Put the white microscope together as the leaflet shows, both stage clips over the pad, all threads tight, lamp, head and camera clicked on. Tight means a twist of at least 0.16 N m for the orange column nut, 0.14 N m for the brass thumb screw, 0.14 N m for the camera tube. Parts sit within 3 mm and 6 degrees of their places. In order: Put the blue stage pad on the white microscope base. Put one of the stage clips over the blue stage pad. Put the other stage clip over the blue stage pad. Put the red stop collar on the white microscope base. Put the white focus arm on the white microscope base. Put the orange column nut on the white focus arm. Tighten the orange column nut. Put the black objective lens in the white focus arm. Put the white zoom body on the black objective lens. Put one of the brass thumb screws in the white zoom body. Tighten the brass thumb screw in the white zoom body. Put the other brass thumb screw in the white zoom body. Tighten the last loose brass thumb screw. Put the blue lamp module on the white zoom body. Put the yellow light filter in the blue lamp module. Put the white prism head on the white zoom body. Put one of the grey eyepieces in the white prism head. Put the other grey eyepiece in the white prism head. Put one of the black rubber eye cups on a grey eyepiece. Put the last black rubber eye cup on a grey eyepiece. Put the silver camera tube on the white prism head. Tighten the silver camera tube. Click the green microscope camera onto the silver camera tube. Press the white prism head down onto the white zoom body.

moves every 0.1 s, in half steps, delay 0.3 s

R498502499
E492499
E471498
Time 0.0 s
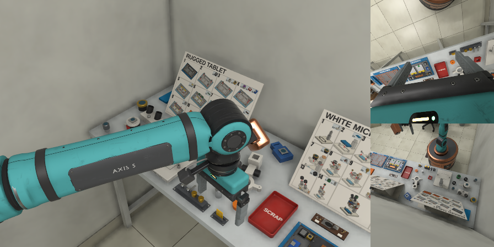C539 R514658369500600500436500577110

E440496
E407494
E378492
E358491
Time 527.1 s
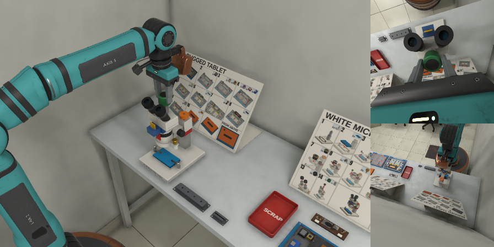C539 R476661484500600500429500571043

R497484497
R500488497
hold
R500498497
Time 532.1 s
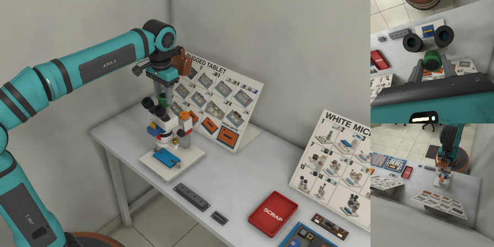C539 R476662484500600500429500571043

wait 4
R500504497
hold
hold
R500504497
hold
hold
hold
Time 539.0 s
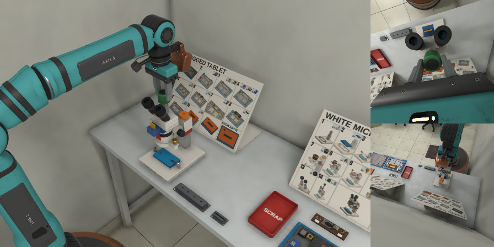C539 R476658484501600500429500571043

hold
hold
R500504497
R500508497
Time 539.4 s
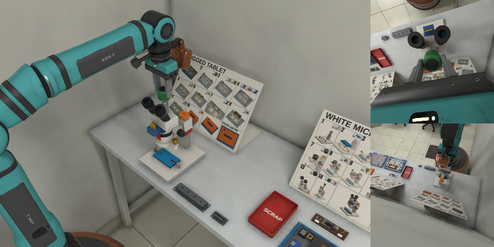C539 R476655484501600500429500571043

R500514497
R500518497
R500518497
R500514497
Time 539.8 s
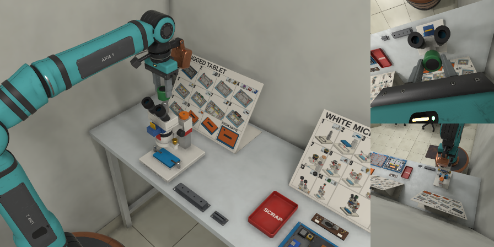C539 R476655484501600500429500571043

R500510497
R500508497
R500506497
R500506497
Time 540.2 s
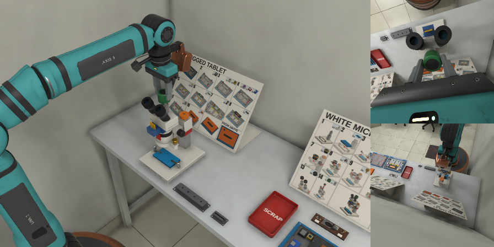C539 R476658484501600500429500571043

hold
R501504496
hold
hold
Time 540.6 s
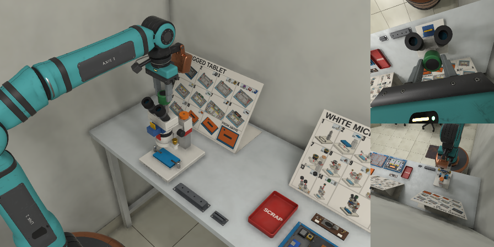C539 R476660484501600500429500571043

R500500497
hold
hold
hold
hold
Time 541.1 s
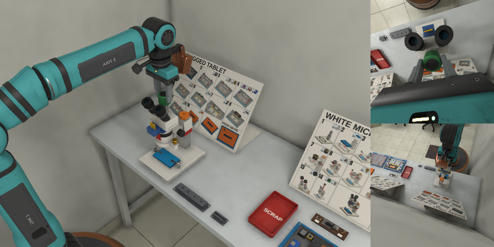C539 R476660484501600500429500571043

R497498497
hold
R497500497
R499502496
hold
R500502497
R500502497
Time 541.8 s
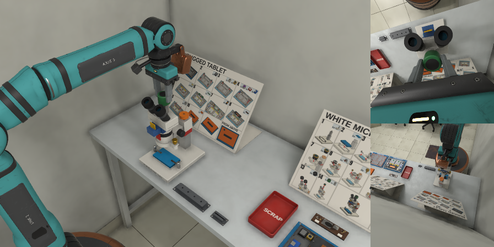C539 R476660484501600500429500571043

R500504497
R500502497
hold
hold
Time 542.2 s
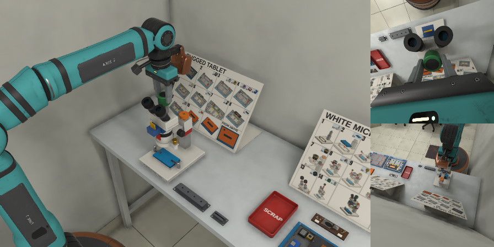C539 R476661484501600500429500571043

R500498497501500501509
hold
hold
hold
hold
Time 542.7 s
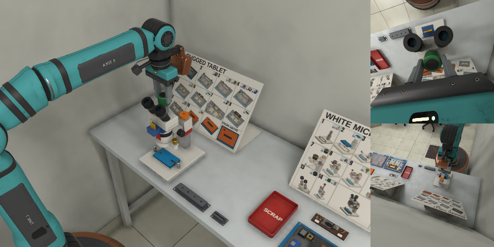C539 R476661484500600501429500571043

hold
R500500497500500500509
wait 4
R500500497
hold
R500502497
hold
R499502496
R500502497
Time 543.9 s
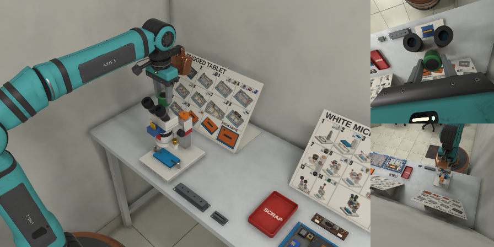C539 R476661484500600501429500571044

R500502497
R500502497
hold
hold
R500502497
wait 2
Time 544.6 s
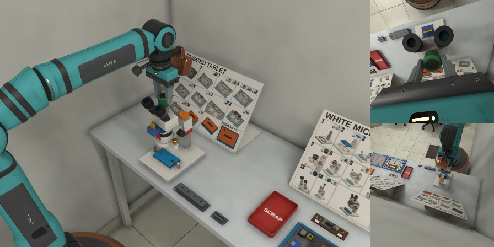C539 R476662484500600501429500571044

hold
hold
R500502497500500500490
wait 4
R499504496
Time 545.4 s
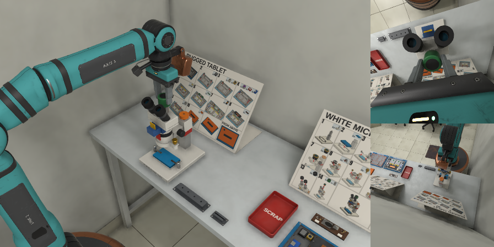C539 R476662484500600500429500571043

R499506496
R497508497
R497510497
R497512497
R500514497
R500516497
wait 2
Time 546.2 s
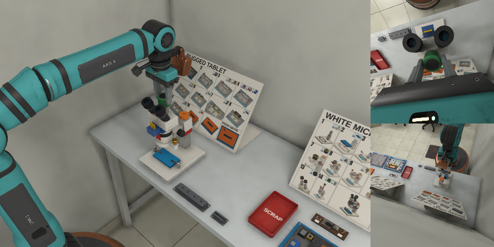C539 R476662484501600501429500571043

hold
hold
R500514497
R500512497
R500510497
R500508497
R500504497
R500502497
R500500497
R500498497
hold
hold
R499498496
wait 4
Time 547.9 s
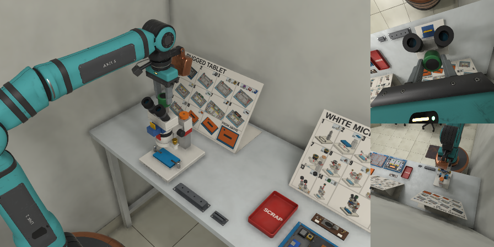C539 R476662484500600500429500571043

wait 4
R500498497500500500540
R500498497500500500540
R500500497500500500540
R500500497500500500537
hold
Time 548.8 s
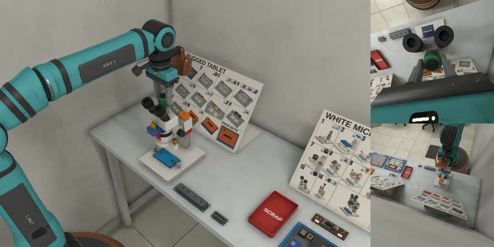C539 R476662484501600501429500571062

hold
R500500497
hold
hold
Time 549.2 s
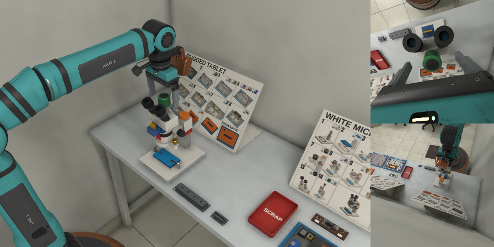C539 R476662484501600500429500571110

R497512494
R493526490500504500500
R490542487
R489552489500506500500
R491554492
R494552492
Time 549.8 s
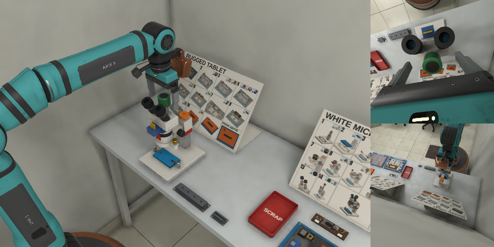C539 R475665484501600500430500571110

R497542494
R500530494
R501518496
hold
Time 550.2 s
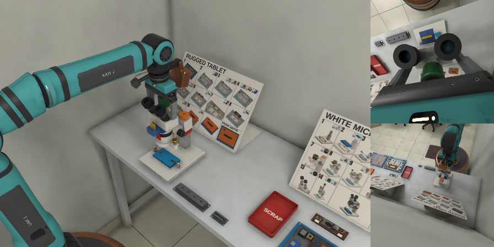C539 R474674483501600500432500573110

R500504497
R500502497
hold
hold
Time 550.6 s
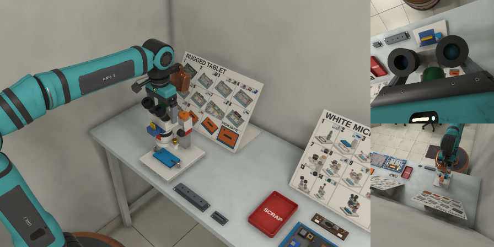C539 R474677482501600500432500573110

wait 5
R500500497501502501460
R500500497501502501460
R500500497500502500460
R500500497500500500490
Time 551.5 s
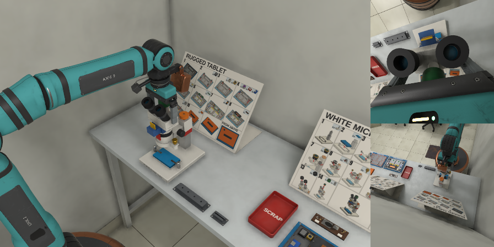C539 R474677482501600500432500573110

R500500497500500500490
R500500497500500500490
hold
hold
hold
hold
hold
R500498497
hold
R500496497
R500494497
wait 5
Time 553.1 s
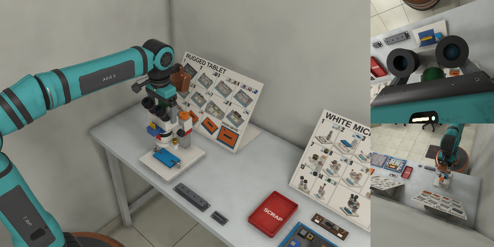C539 R474677483500600500432500573104

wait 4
R500496497
R500498497
hold
hold
R500500497500498500500
hold
R500500497500496500500
R500500497500494500500
R500500497500492500500
hold
R500500497500494500500
R500500497500494500500
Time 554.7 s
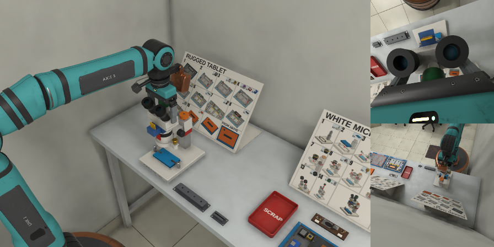C539 R474677483501600500431500572104

hold
hold
hold
hold
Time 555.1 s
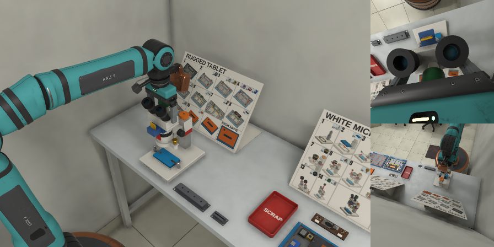C539 R474677483501600500429500570104

hold
hold
hold
hold
R501502499
R501504499
R503506497
R501510496
R501512496
R500514497
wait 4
R501512499
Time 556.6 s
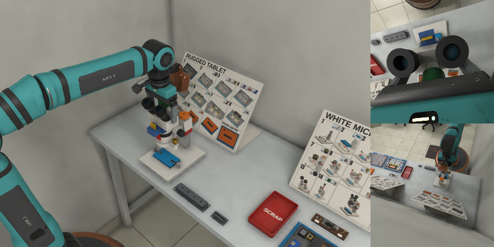C539 R474677483501600500429500570104

R500508497
R500506497
R500504497
R500502497
R500500497
R500498497
R500496497
hold
R500494497
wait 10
R500496497500498500514
hold
R500500497
hold
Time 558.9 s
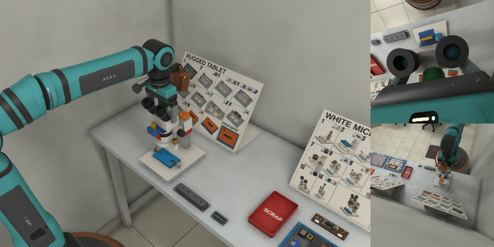C539 R474677483500600500429500570104

hold
R500500497
hold
hold
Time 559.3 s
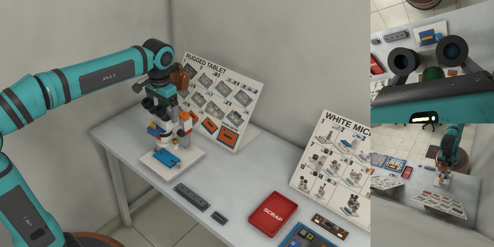C539 R474677483500600500428500569110

R500494497
R500488497
R499476499
R499462499
R500440500
R503422497
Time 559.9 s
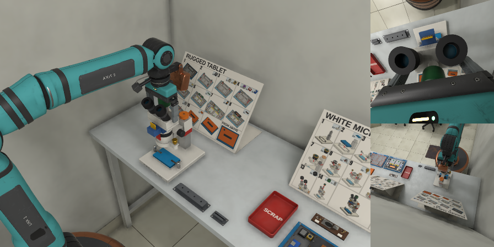C539 R474675483500600500428500569110

R503406497
R502402493
R499402493
R497406491
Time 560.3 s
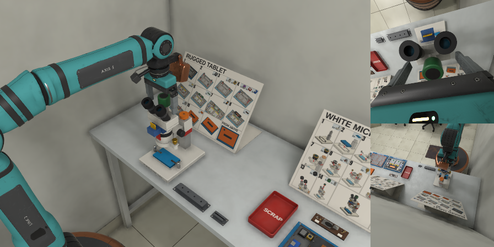C539 R474666483501600500428500569110

R494408491
R494412491
R494420491
R497432491
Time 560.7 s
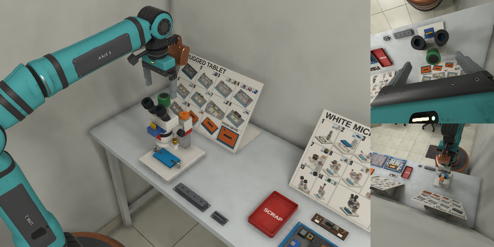C539 R474648482501600500428500569110

R499448493
R497462494
R497476494
hold
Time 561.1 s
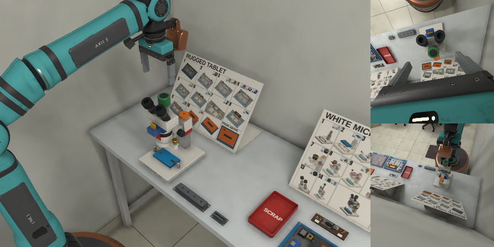C539 R473637481501600500428500569110

hold
hold
R500500497
hold
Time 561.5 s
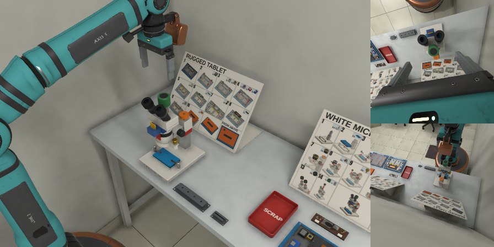C539 R473633481500600500428500569110

hold
hold
hold
hold
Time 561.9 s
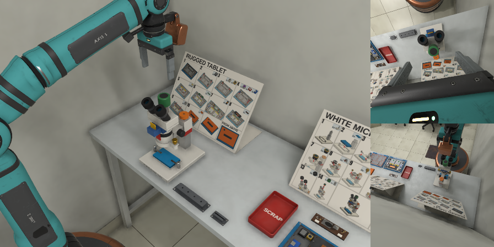C539 R473633481500600500428500569110

hold
hold
hold
hold
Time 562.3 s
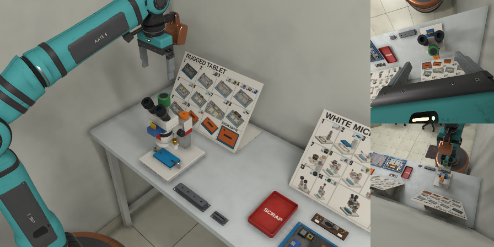C539 R473633481500600500428500569110

done
